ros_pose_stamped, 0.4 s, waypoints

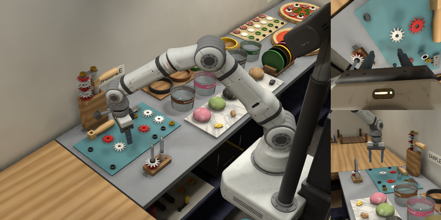R 537 322 103, -5 -10 -99, 93 -37 -1, 64. Base. Camera -379 1094 1190, 53 -58 -63, -74 -68 0
pose: {position: {x: 0.5369, y: 0.3217, z: 0.1034}, orientation: {x: 0.825, y: 0.563, z: -0.047, w: 0.026}}
gripper: {position: 0.0636}
base: {forward: 0.0000, left: 0.0000, turn_left: 0.000}

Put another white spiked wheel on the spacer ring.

pose: {position: {x: 0.5838, y: 0.3238, z: 0.0623}, orientation: {x: 0.863, y: 0.505, z: -0.003, w: 0.000}}
base: {forward: 0.0001, left: 0.0000, turn_left: 0.000}
